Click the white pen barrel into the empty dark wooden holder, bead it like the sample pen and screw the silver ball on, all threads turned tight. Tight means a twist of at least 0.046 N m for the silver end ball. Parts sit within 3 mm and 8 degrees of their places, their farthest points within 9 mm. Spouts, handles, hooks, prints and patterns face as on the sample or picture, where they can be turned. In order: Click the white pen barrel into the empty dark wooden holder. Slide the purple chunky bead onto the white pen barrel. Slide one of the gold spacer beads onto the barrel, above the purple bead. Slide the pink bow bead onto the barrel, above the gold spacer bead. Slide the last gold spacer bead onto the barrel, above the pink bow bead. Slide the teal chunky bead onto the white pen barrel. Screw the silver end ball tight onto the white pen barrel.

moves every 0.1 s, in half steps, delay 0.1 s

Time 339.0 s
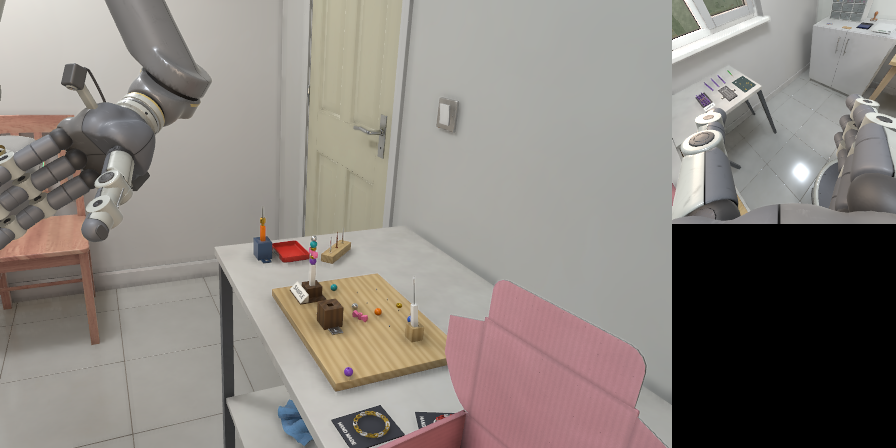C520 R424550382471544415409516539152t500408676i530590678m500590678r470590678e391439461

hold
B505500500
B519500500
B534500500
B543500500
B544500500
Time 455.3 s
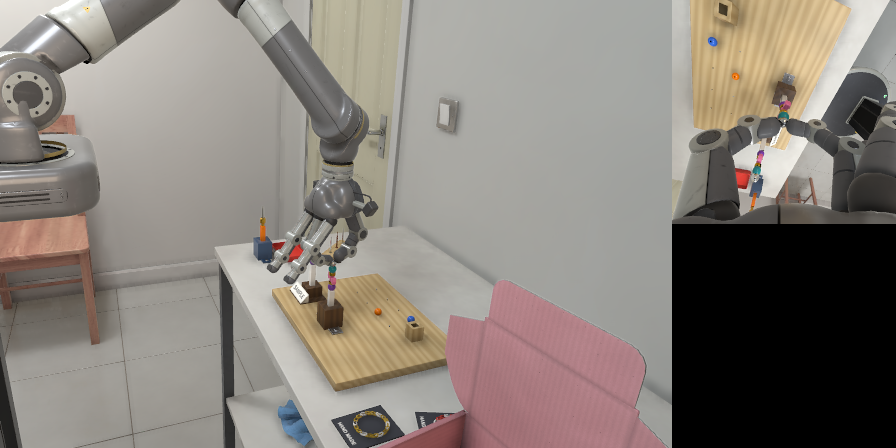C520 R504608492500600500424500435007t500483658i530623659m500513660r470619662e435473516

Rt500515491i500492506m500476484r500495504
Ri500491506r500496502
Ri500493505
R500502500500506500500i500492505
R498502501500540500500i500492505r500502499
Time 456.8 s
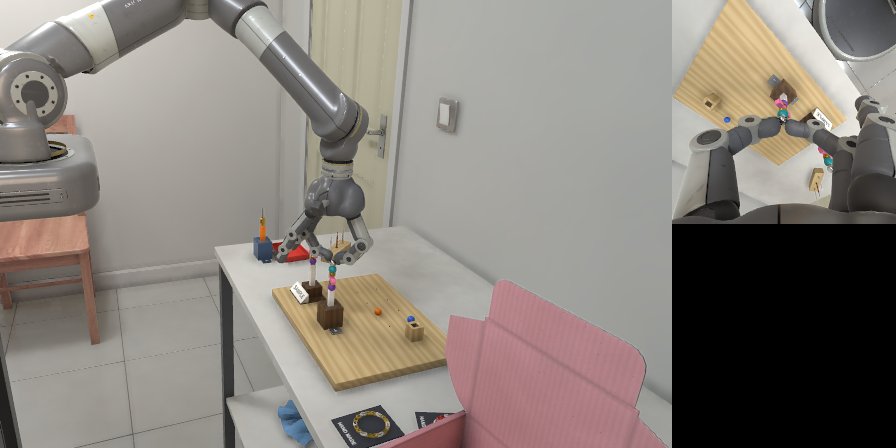C520 R504608492500600501408500540004t500483659i530600674m500511659r470607671e431484530

hold
Ri500496502
hold
R500500500
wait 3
Rt500515489i500499500m500480488
Rt500508495m500490495
Rt500499500i500501500m500499500r500501500
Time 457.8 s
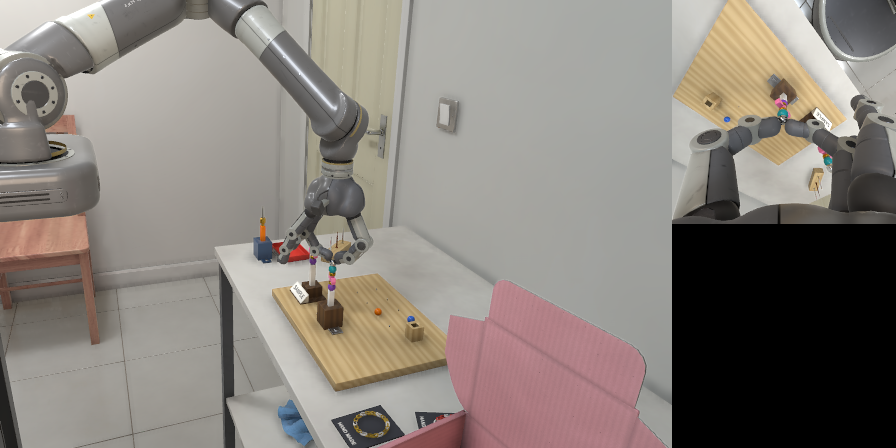C520 R503608493500600501408500540004t500484659i530595676m500511659r470607671e430484530

Rt500498500i500501500m500501500
Rt500497500m500503500
Rt500495500m500505500r500501500
Ri500502499m500505500r500500501
Rt500498500i500515492r500509494
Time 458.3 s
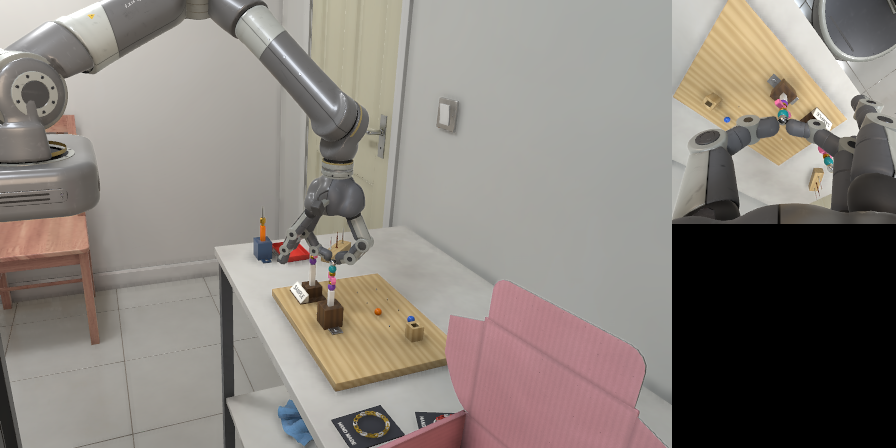C520 R504608493500600501408500540010t500480659i530596676m500514659r470608670e430484530

Ri500517490m500502501r500511492
Rt500501500i500516490r500507494
Ri500511492m500501501r500506495
Rt500501499i500512491r500507494
Ri500510492r500508493
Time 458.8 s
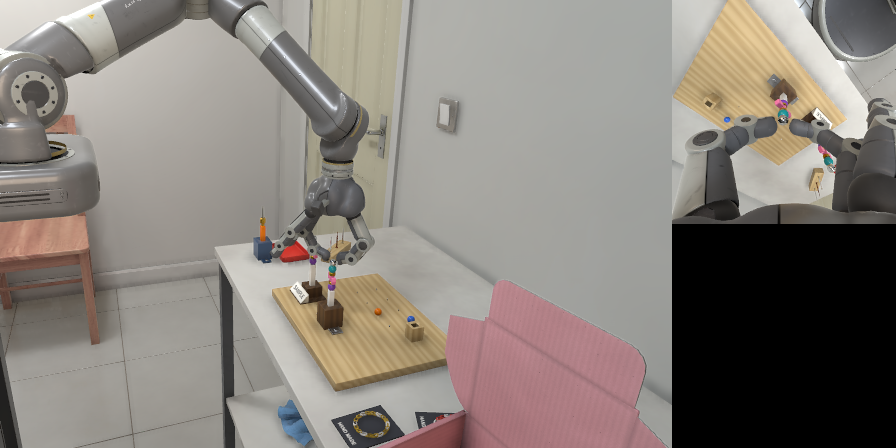C520 R504608493500600501408500540014t500480658i530615665m500517660r470617663e430484530

Rt500502500i500507494m500499500r500506495
Rt500505500m500495500
hold
Rt500505500i500502498m500495500
Rt500504500m500495500
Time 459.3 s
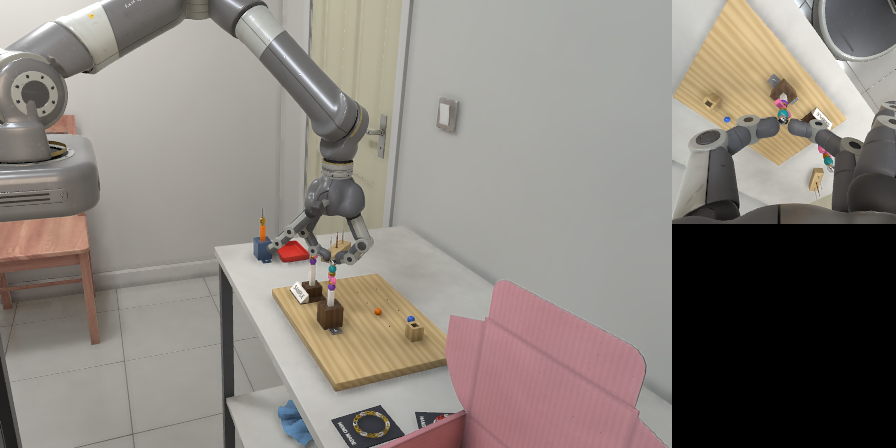C520 R504608493500600501408500540006t500484658i530622659m500513660r470625657e430484530

Rt500499500m500499500
Rt500501499i500502498m500496498r500499501
Rt500502497i500498501m500494496r500496504
Rt500504497i500494505m500492495r500491507
Ri500492506r500491508
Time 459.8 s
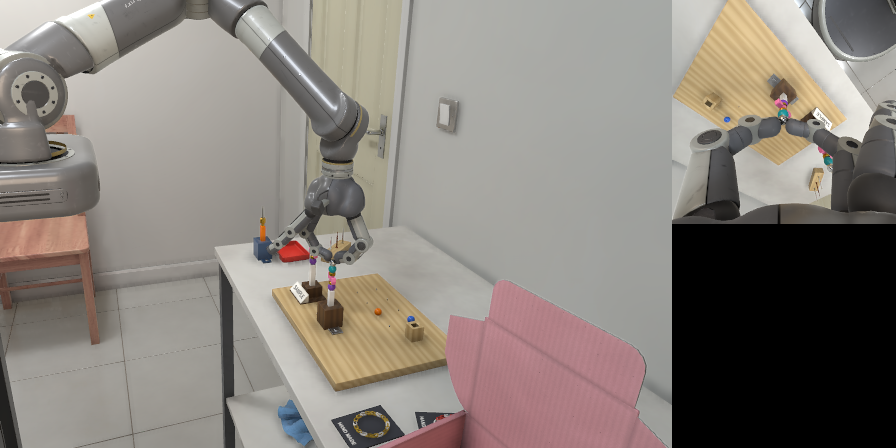C520 R503608493500600501408500540005t500484658i530617663m500512660r470621660e430484530

Rt500505498i500493505m500492496r500492506
Ri500495503r500492506
Rt500505497i500499501r500492505
Ri500501499r500492505
R500502500500494500500r500492505
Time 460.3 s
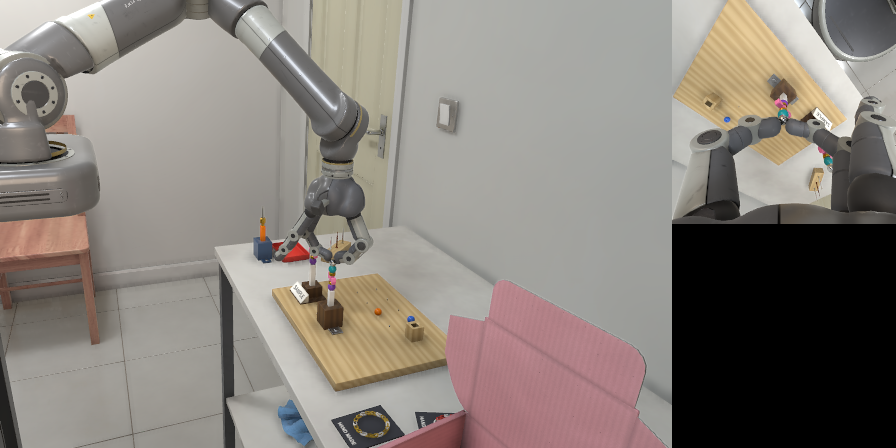C520 R504608493500600501408500540005t500484658i530606672m500512660r470608669e430484530

R499506498498484501500r500492505
R499508498498478501500r500492504
R499508498500476500500
R499508498500482500500
Rt500505498r500496502
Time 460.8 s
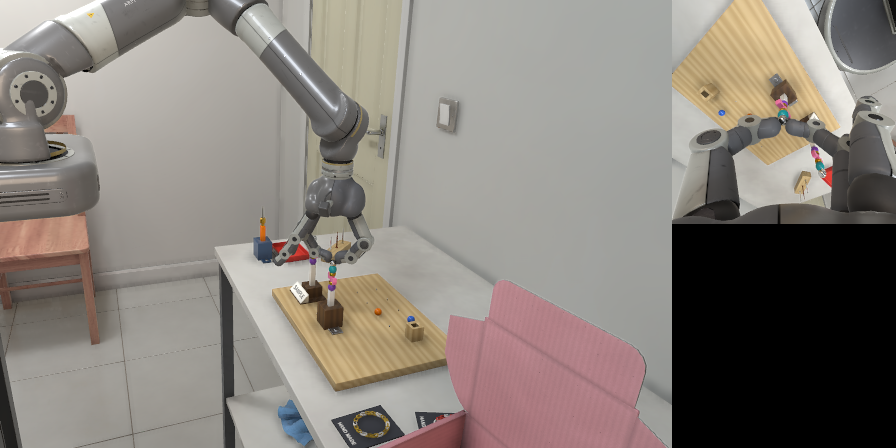C520 R504608492500600500403500524005t500484658i530603674m500512660r470598675e431482528

hold
hold
R500500500
hold
hold
hold
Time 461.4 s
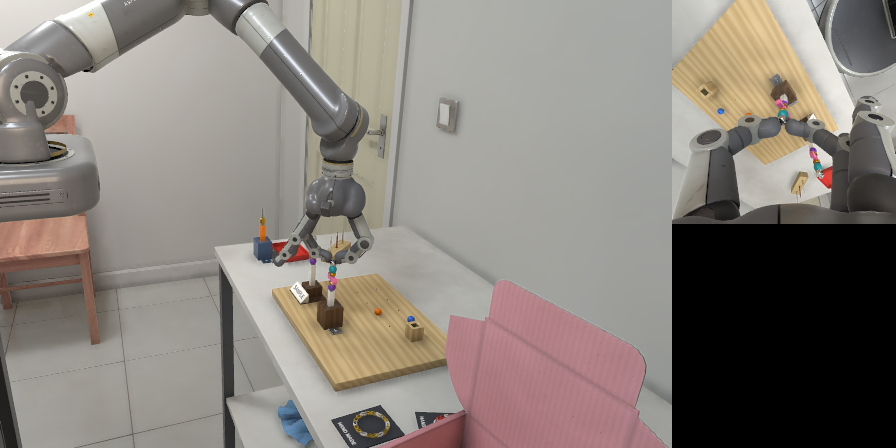C520 R504608492500600500403500524005t500484658i530603674m500512660r470595676e431482528

Rt500504498i500505497m500493497
Rt500502499i500502499m500497499
Rt500499500i500500501m500501500
Rt500498500m500502500
Rt500496500m500504500
Ri500504498m500505500r500505497
Rt500498500i500511492r500517491
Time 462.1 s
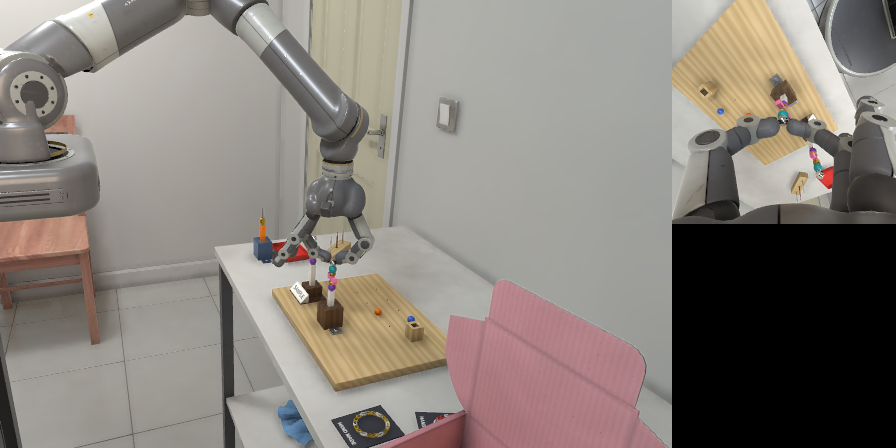C520 R504608492500600500403500523011t500481658i530603673m500515660r470596676e431482528

Ri500513491r500519489
Ri500510493r500518489
Ri500515488r500511492
Ri500510491r500510491
Ri500509493r500507494
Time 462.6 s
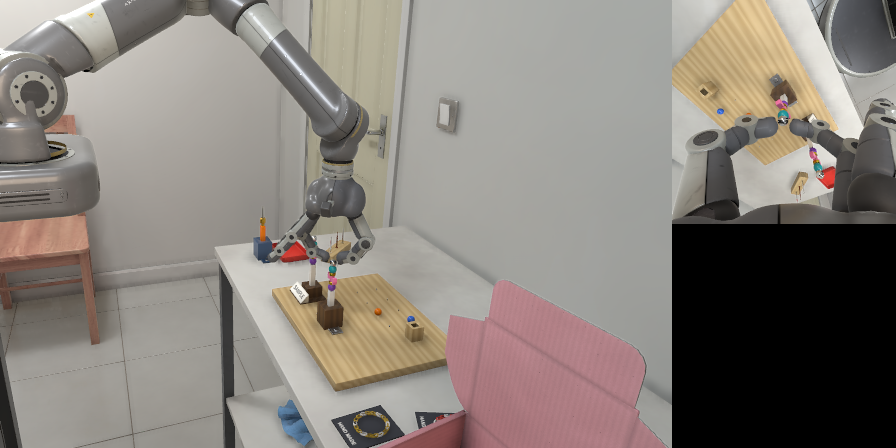C520 R504608492500600500403500523014t500480658i530617664m500517660r470619662e431482528

Ri500508493
Rt500497500m500503500r500505496
R500494500t500489500i500505496m500512500r500504496
R498482501t500485501i500505496m500516500
R496462500t500487501i500503497m500513500
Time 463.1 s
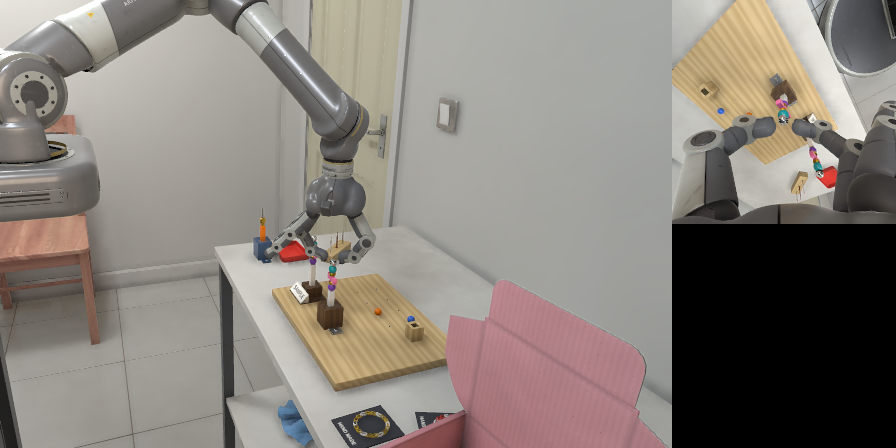C520 R503606492500600500403500523030t500473658i530623658m500526660r470624658e430481528

R490444498
R481438495
R468438492t500498500i500503497
R459444491t500499499
R457452490
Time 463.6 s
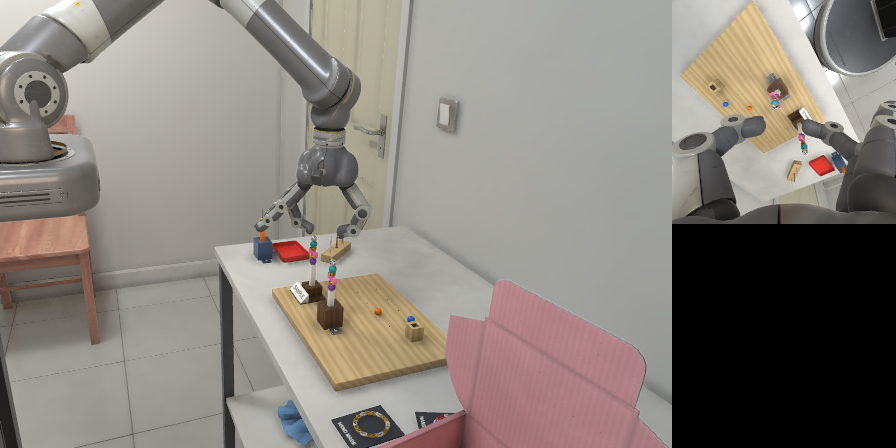C520 R498592491501600500403501523045t500465658i530622660m500533660r470625657e423472527

R466466491
R478478494
R488490498
hold
R500500500
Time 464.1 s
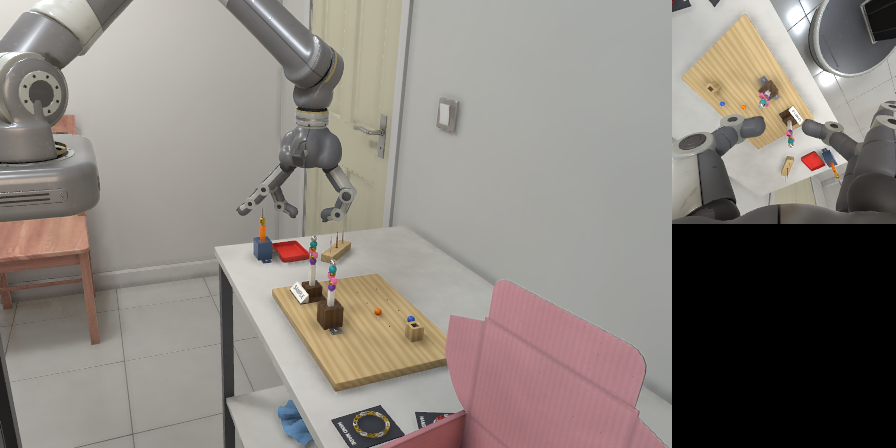C520 R491585490500600500403500524045t500465658i530622659m500533660r470625657e414464525

hold
hold
hold
hold
hold
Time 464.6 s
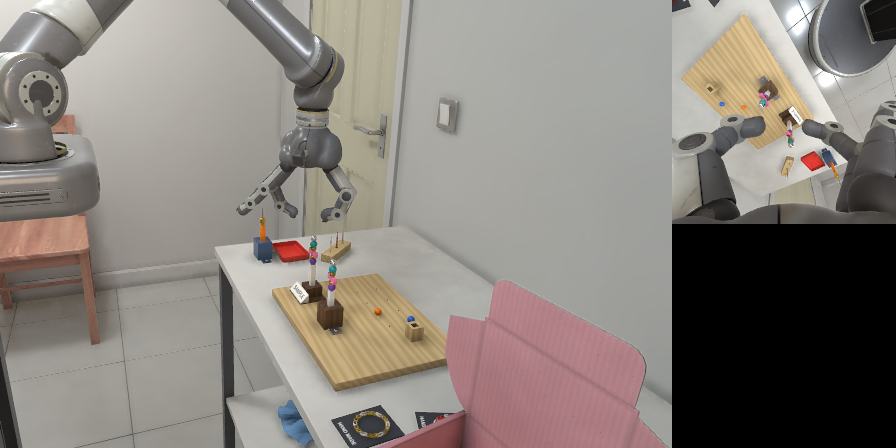C520 R491585490500600500403500523045t500465658i530622659m500533660r470625657e415464525

hold
hold
hold
hold
hold
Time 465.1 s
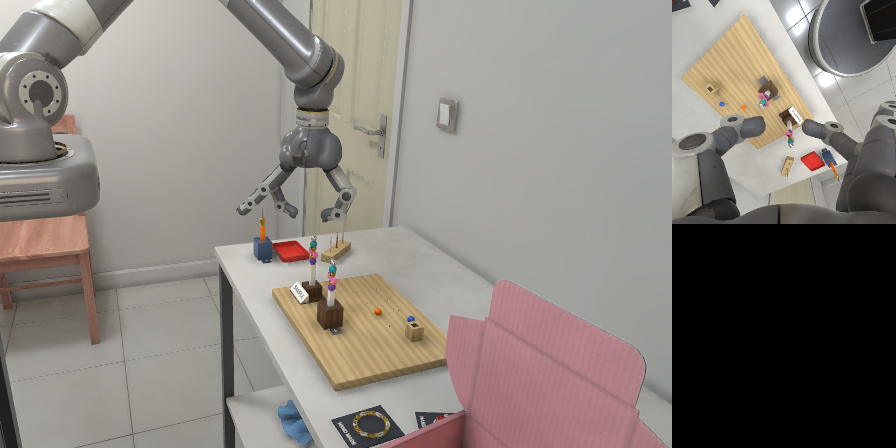C520 R491585490500600500403500523045t500465658i530622659m500533660r470625657e415464525

done
